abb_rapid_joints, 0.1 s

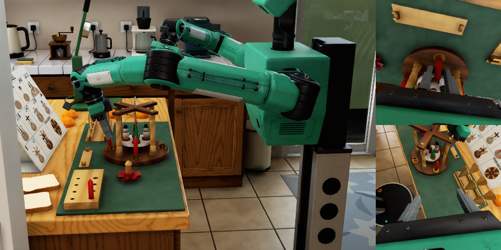R joints 101 80 -78 130 -69 66 152, 462 -255 235, 33 55 -76, 94 -23 24, 80. L joints 105 6 -115 63 129 -89 49, 636 2 84, -33 1 -94, 0 -100 0, 26. Torso joints 646. Base. Camera 529 1628 632, -9 -95 -30, -100 10 1
T_ROB_R: MoveAbsJ [101.1,79.5,-78.0,130.0,-69.2,65.9,151.7], vmax, fine, tool0;
T_ROB_R: g_MoveTo 80.4;
T_ROB_L: MoveAbsJ [104.7,6.1,-114.7,63.3,128.5,-89.2,49.4], vmax, fine, tool0;
T_ROB_L: g_MoveTo 25.7;
Set_torso [646.3];
Set_base [0.0,0.0,0.0];

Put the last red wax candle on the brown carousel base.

T_ROB_R: MoveAbsJ [100.9,79.7,-78.1,130.2,-69.4,65.6,151.6], vmax, fine, tool0;
T_ROB_L: MoveAbsJ [106.6,5.1,-114.1,60.2,130.0,-92.6,48.1], vmax, fine, tool0;
T_ROB_L: g_MoveTo 29.7;
Set_torso [648.8];
